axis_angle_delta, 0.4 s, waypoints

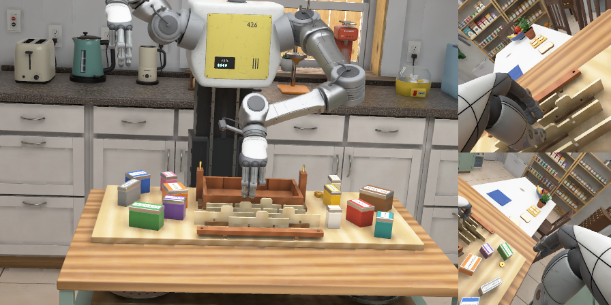R 475 -393 413, 0 0 -100, 100 0 0, 104, tips 9 -10 133, 26 112 135, 7 113 135, -11 43 71. L 707 -75 99, 7 0 -100, -99 12 -7, 14, tips 16 -35 134, 25 -66 135, 7 -66 135, -11 -44 72. Base. Camera 2474 -485 715, -94 19 -27, 18 98 5

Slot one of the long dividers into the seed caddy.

right position: 0.0 0.0 0.0; rotation: -0.90 0.44 -0.03 0.1; thumb: 0.0 0.0 0.0; index: 0.0 0.0 0.0; ring: 0.0 0.0 0.1
left position: 0.1 -0.3 -2.1; rotation: 0.11 0.11 -0.99 0.5; gripper: 1.5; thumb: 0.0 -0.1 0.0; index: 0.0 0.0 0.0; middle: 0.0 0.0 0.0; ring: 0.0 0.0 0.0
base: 0.0 0.0 0.0
